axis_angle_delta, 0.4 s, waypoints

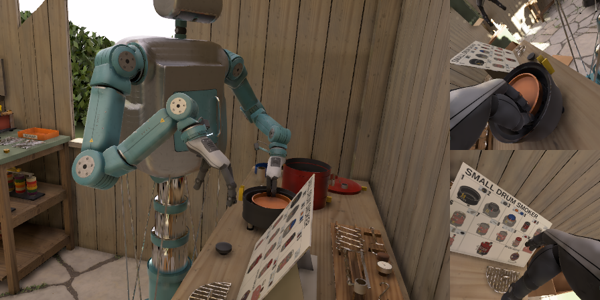R 391 -205 1055, 0 0 -100, 100 0 0, 96, tips 15 -12 123, 21 106 124, 4 106 125. L 280 239 892, -2 6 -100, -53 84 6, 0, tips 16 -39 124, 21 -51 124, 4 -49 123. Base. Camera 937 -829 1401, -62 74 -27, 76 65 6

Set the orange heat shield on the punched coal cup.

right position: 0.0 0.0 0.0
left position: -0.3 0.2 -0.3; rotation: 0.91 0.38 -0.18 0.5; thumb: 0.4 -3.8 -2.2; index: -0.2 2.4 -1.4; middle: 0.1 1.8 -1.3
